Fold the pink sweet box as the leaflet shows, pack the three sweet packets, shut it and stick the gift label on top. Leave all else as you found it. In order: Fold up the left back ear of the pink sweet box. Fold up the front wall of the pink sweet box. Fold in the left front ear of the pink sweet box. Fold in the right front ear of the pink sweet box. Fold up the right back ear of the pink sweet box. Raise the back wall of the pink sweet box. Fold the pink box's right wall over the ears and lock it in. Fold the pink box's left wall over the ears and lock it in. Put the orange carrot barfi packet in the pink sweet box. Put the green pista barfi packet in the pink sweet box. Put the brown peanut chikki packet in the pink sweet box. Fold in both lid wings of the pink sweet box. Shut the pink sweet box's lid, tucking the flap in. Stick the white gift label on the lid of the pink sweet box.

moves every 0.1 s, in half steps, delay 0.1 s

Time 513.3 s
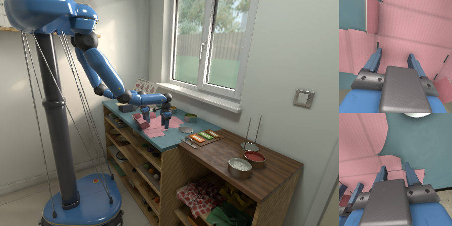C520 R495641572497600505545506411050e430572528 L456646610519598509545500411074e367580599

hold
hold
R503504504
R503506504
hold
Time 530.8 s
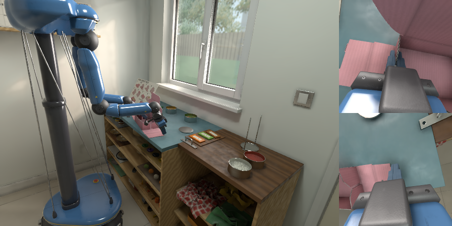C520 R496640542530591530545514412000e400584506 L453644623563571531545499411007e339585597

R491518496500504500500 L499510504491498494500
R491516496 L499510504489500494500
R496510499500502500500 L499510504493500495500
R498504502502502502500
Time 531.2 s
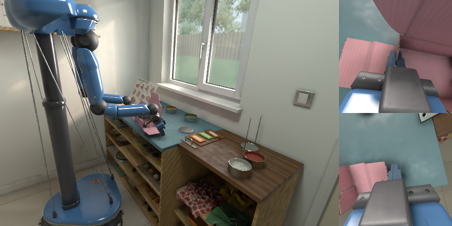C520 R493644540531591529543514411000e398585505 L453644623566571526545491411007e338585597

R495502515511500506500 L500510502
R491498524522500510500
R489486527520500510500
R491470524514500507510
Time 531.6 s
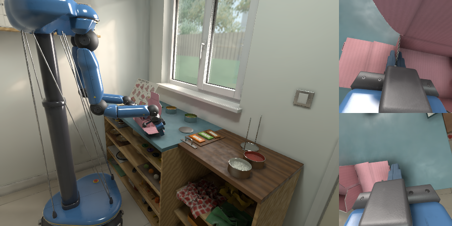C520 R492643544527588539542526413000e398585505 L453644623566571526545491411007e337585597

R489458525511498506500 L500510500504500501500
R485452527509498506529 L502510500509500502500
R486452529 L502510500509500504500
R486456531498500500540 L500510500509498502500
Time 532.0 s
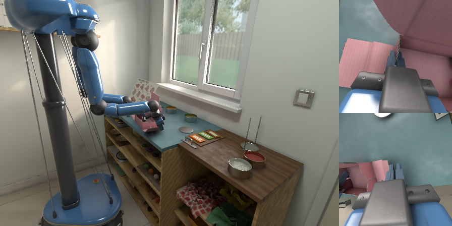C520 R490633548523586545541533415014e398585505 L453644623564571530545497411007e338585597

R482460540493500495500 L500510500504498501500
R479464549488500492525 L500510500502500500500
R473472559482500491500
R470480565478500490505
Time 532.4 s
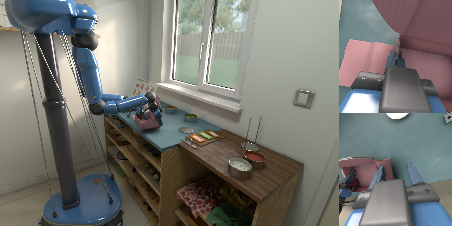C520 R484624560528589537542523412061e396585506 L453644623563571532545499411007e339585597

R469494570478498490500
R471508569478498490500
R472526563480500492500
R475538556484500491500
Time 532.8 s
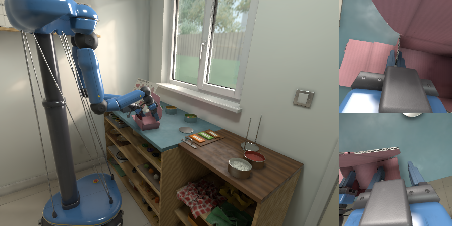C520 R478624573534591523543506410066e397584509 L453644623563571532545499411007e339585597

R485544536494500489500
R493540516503498487500
R498526502505498493500
hold
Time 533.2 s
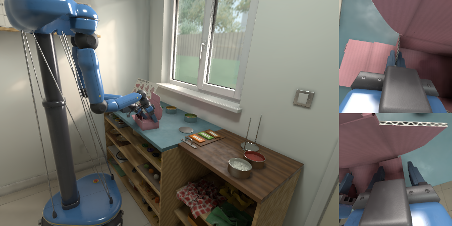C520 R475632579542588520543499410066e396584510 L453644623563571531545499411007e339585597

hold
hold
R503516495504500491489
R505528493509500482473
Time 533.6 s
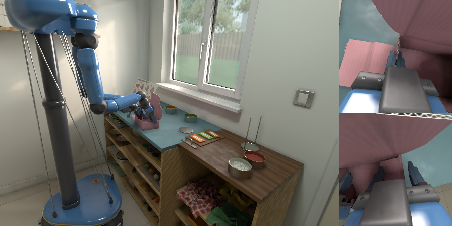C520 R475633580543588521544500410066e396585509 L453644623563571531545499411007e339585597

R503532487510500478500
R505528485509500476460
R505524485503500477460
R505516487500500480460
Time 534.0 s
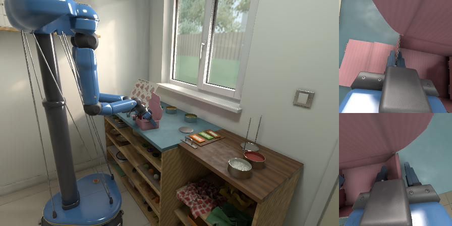C520 R475639577558577526543498410042e390585503 L453644623563571531545499411007e339585597

R506508489497500484465
R503504493496500489500
R503504495494500491500
R504504497 L500510502
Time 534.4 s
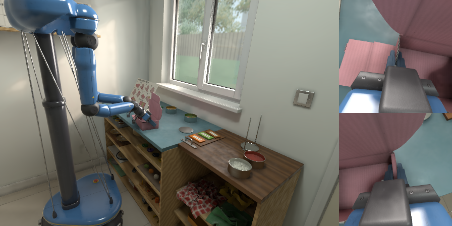C520 R476640576565572527544494410013e388585500 L453644623563571531545499410007e339585597

R504502497
R504500497
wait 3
R502508498497500495507 L500510502502498500517
R502514498
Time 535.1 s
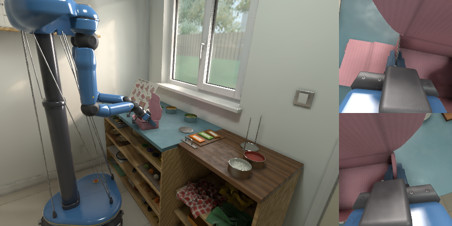C520 R476640576565571526544494410013e388585500 L453644623563571531545499411007e339585597

R502520498
R504524497
R502526498
R502526498496502501507
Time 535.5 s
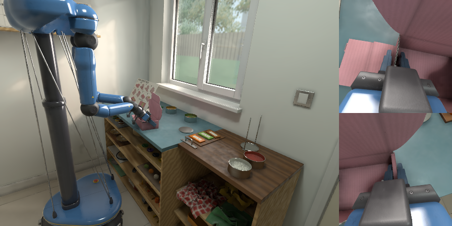C520 R476640576567570527544493410014e388585500 L453644623563571531545499411024e339585597

hold
hold
hold
hold
R502522498496500501509
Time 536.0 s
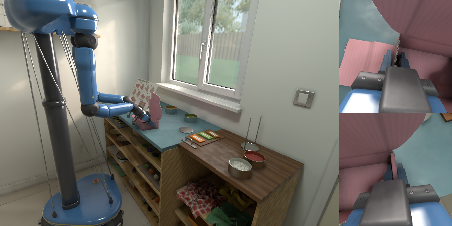C520 R476641576567570526543493410015e388585500 L453644623563571531545500411024e339585597

R502526498
R502524500498500500509
R502526500
R504524499500502498500
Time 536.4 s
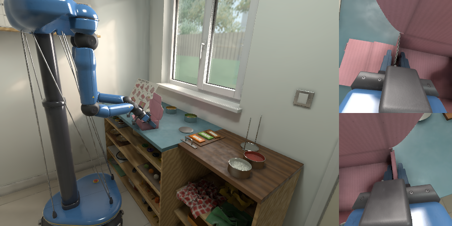C520 R476642575566571526544492410017e388585500 L453644623563571531545500411024e339585597

R504526499
R504526499
R504526499
hold
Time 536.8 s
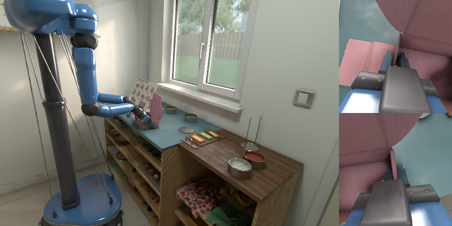C520 R476643575565572525544492410016e388585501 L453644623563571531545500411024e339585597

hold
R506510499501500494505
R506496499 L499506504
R506494499 L496488503
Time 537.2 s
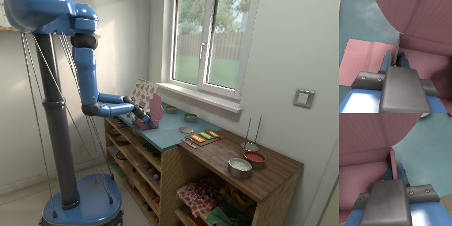C520 R476643575564573525544493410016e388585501 L453644623563571531545500411024e339585597

R504496501501500494500 L496466501
L496438499
R502500498499502496505 L490424502500500500495
L483434528493500506500
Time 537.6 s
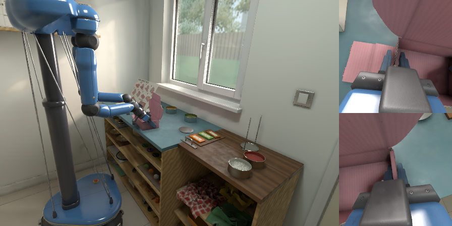C520 R476642576565571526544493410015e388585500 L452636623563571532546500411024e336585597

L473458560484502513500
L468480582480504520500
L466494593478504523495
R508500488 L466502595476504523500
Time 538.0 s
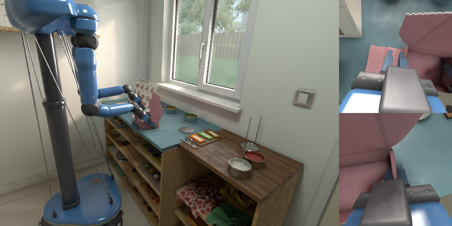C520 R476642575565571526543493410015e388585500 L447626634556580523544495410019e338585597

R512500479 L467510588478504521496
R512504477 L474536564485502515500
R509506482 L485562538490500510497
R505510487 L493564518
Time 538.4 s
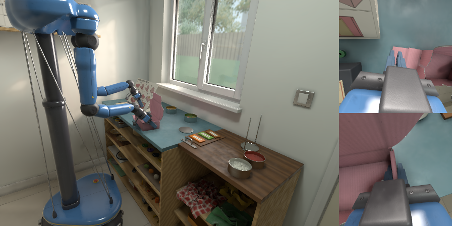C520 R478642572565571526543493410015e387585499 L440629653544589508543487411009e347584604

R503514493 L497550505500500502497
L500526498
L502508498
L502502500
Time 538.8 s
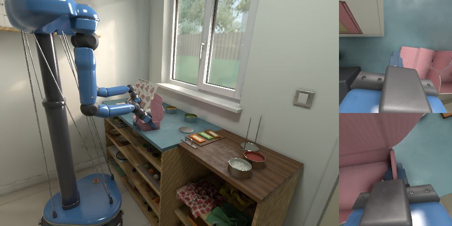C520 R478642571564572526543493410015e387585499 L439640655543590506543486411000e349584605

hold
R501512494499500494500
R503512493507500496500 L505506503
R503512493516500501500 L507512505500502500500
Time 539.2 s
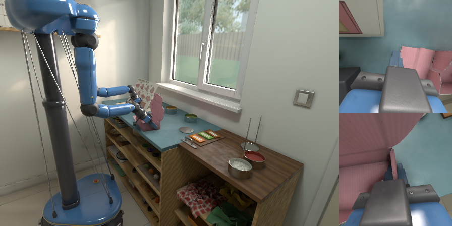C520 R478643572564572526543494410014e387585499 L439640655542590506543486411000e349584605

R502512491519500504505 L509516504
R502512491519498504500 L509516502
R502512491513498502500 L506508501500502500500
L504502497498502500500
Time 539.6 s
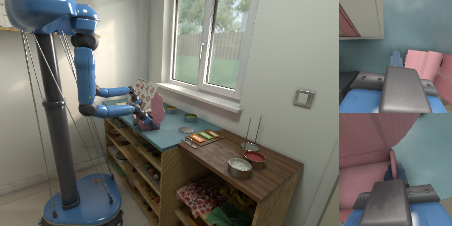C520 R478642571560571536543509410014e385585498 L440644656543590506542486410000e350583606

L508500488489500494500
L514498477478500490500
L513486475480500492500
L511470475487500495510
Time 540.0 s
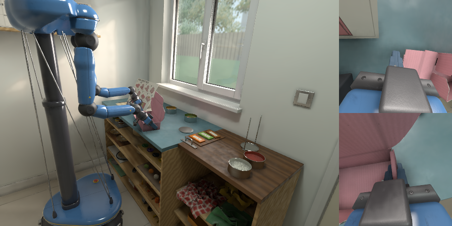C520 R478642571560571536542510410013e385585498 L442643653547588496540474412000e351583607

R501512496492498491500 L511458475489500496500
R500512500483498489500 L511452475491500496529
R498512502481498487500 L513452475
R500512502481498487500 L515456473500500500540
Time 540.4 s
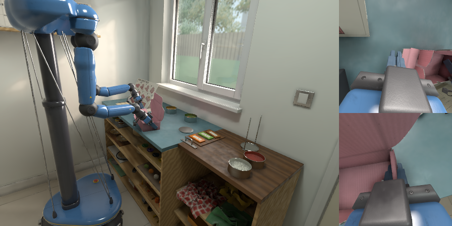C520 R478642571563572529543500410013e385585498 L444633648550586490540467414013e351583607

L521460463507500505527
R500510500494500493500 L525464452514500507527
L529472443518500509500
L530482437520500510505
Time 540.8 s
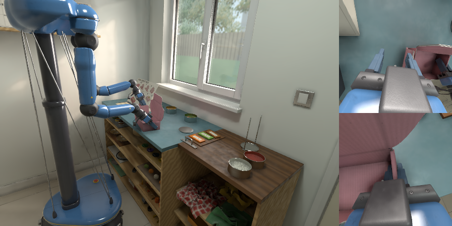C520 R478642571565572527543494410014e386585499 L449624638546588496541475412061e351584604

L532494434522500510500
L534510434522502510500
L532526436520502510500
L527536443518500507500
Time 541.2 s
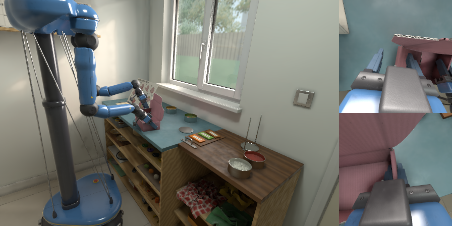C520 R478642571565572527544494410014e386585499 L455624624539591512542494409066e354583601

L519542463511500496500
L509542484506500489500
L501526496502500491497
hold
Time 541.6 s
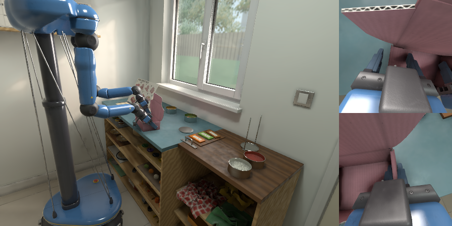C520 R478642571565572527544494410014e386585499 L459632616542589520542500409066e355583598

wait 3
L500502502
hold
hold
L499514504504500491492
